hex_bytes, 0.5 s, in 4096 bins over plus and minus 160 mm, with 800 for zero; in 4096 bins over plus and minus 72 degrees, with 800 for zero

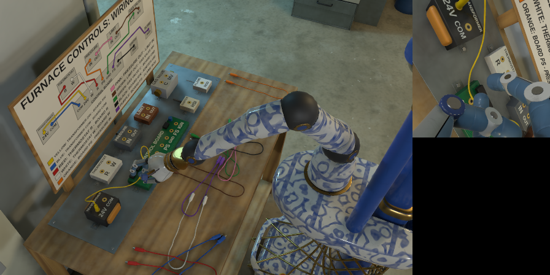R -211 1083 729, -74 66 13, -13 -33 94, 24, tips 0 29 102, 14 8 146, -14 8 147. Base. Camera 2071, 1 77 63, 100 -1 0

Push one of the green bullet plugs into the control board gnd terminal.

5A79C2661761805D34D45800800800800800800800800800800800800
